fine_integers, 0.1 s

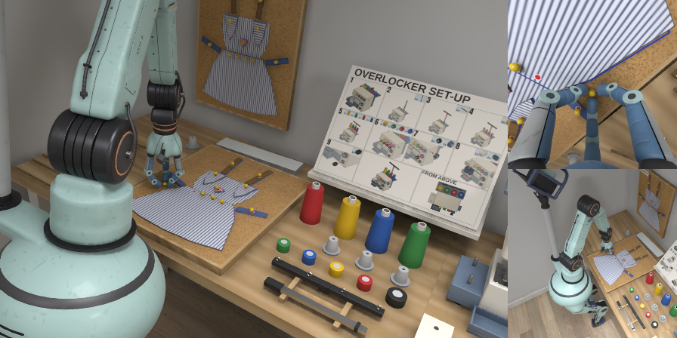R 291 110 17, -1 0 -100, -8 100 0, 17, tips 0 -17 147, 14 8 147, -14 8 147. Base. Camera -525 -574 668, 78 40 -49, 50 -86 9
29070,11036,1651,1260,-31308,-6,1671,0,-1688,14662,1416,812,14674,-1381,777,14684,0,0,0

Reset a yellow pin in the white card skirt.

29064,11037,1354,1264,-31313,-8,1758,0,-1668,14715,1434,808,14671,-1473,873,14677,6,-2,0
